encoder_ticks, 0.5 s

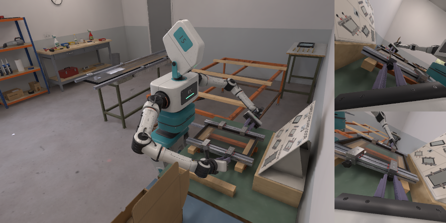R joints 72 66 -93 87 -23 57 -115, 480 -191 100, 9 91 -40, 97 2 26, 23. L joints 66 53 -102 66 8 77 -88, 479 174 96, 1 -100 1, -80 0 60, 23. Torso joints 377. Base. Camera 772 -1075 880, -53 71 -47, 81 58 -5
2872,2796,989,3039,1787,2696,744,23,2795,2650,891,2799,2136,2929,1045,23,377,0,0,2048

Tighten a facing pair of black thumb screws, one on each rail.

2920,2523,874,2596,1897,3121,1276,17,2723,2657,1021,2802,2053,2919,418,18,377,0,0,2048
